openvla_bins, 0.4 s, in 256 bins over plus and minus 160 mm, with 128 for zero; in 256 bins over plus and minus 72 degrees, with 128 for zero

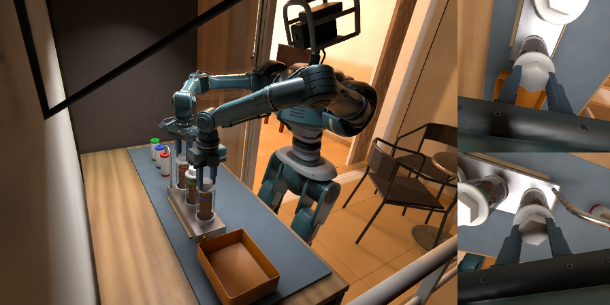R -169 11 1003, -7 89 44, -85 -28 44, 35. L -71 94 851, -7 89 44, 83 -20 53, 35. Base. Camera 671, 7 -89 -44

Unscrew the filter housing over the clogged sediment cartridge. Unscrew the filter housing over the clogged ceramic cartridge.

128 128 128 129 116 122 0 128 128 128 129 116 122 0 128 128 128
